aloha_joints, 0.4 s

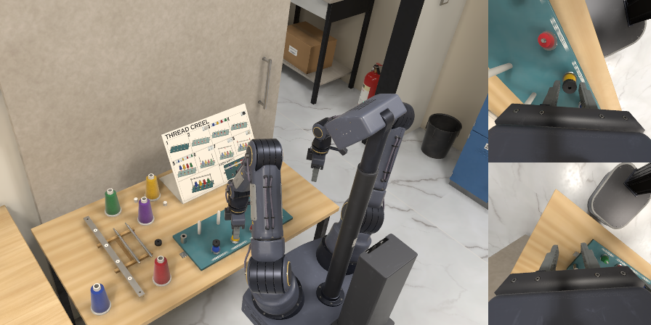R joints 27 15 14 112 -30 52 -35, 386 -333 181, 0 0 -100, -65 76 0, 44. L joints -46 53 -29 109 9 30 74, 403 42 69, 0 0 -100, -84 54 0, 37. Torso joints 574. Base. Camera -525 847 1436, 58 -51 -64, -62 -78 7
[-0.795, 0.930, -0.506, 1.908, 0.164, 0.531, 1.295, 0.33, 0.479, 0.269, 0.251, 1.957, -0.527, 0.908, -0.616, 0.40, 0.574, 0.000, 0.000, 0.000]

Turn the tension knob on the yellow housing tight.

[-0.937, 1.008, -0.696, 1.912, 0.487, 0.575, 1.900, 0.33, 0.480, 0.269, 0.251, 1.957, -0.526, 0.908, -0.617, 0.40, 0.574, 0.000, 0.000, 0.000]
